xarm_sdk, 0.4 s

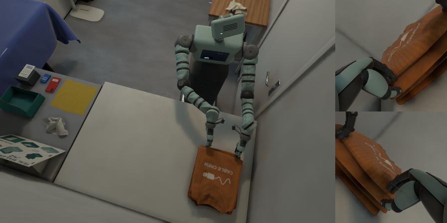R 746 30 90, 33 -1 -94, 94 -1 33, 22, tips 12 22 104, 18 57 105, 4 57 105. L 781 212 78, 32 -5 -95, -94 13 -32, 19, tips 13 -23 105, 17 -55 105, 4 -55 105. Base. Camera 1127 -180 1315, -41 -6 -91, -17 99 1
right.set_servo_cartesian([745.7, 30.2, 90.2, 160.8, 0.3, 89.2])
right.set_gripper_position(237)
right.move_thumb(12.3, 22.0, 104.3)
right.move_index(17.8, 56.9, 105.0)
right.move_middle(3.6, 57.3, 105.1)
left.set_servo_cartesian([780.8, 211.9, 77.9, -161.0, -0.1, -97.8])
left.set_gripper_position(200)
left.move_thumb(12.8, -23.4, 104.7)
left.move_index(17.4, -54.8, 104.8)
left.move_middle(3.8, -55.1, 104.9)
base.move(0.0, 0.0, 0.0)

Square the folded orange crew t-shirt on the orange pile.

right.set_servo_cartesian([748.3, 29.5, 90.1, 160.9, 0.1, 89.2])
right.move_thumb(12.2, 21.8, 104.8)
right.move_index(17.8, 57.1, 105.0)
right.move_middle(3.7, 57.5, 105.2)
left.set_servo_cartesian([784.1, 211.4, 77.7, -161.0, -0.1, -97.8])
left.move_thumb(13.0, -23.9, 104.0)
left.move_index(17.4, -55.0, 104.9)
left.move_middle(3.8, -55.3, 105.0)
